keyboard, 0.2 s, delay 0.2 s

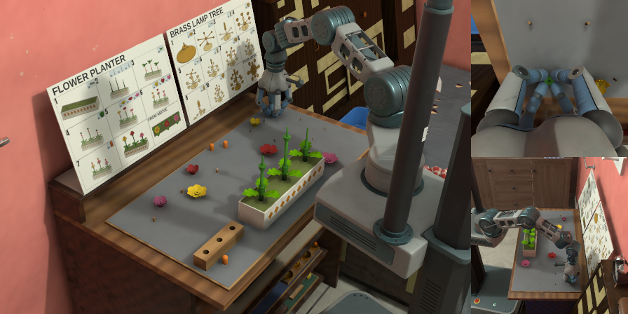R 139 1060 1825, 0 100 0, -99 0 -16, 16, tips 0 -18 158, 17 0 157, 0 17 157, -18 0 157. Camera 1089, 0 57 82, 100 -1 0

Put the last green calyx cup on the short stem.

> d4 r21 s17 x2
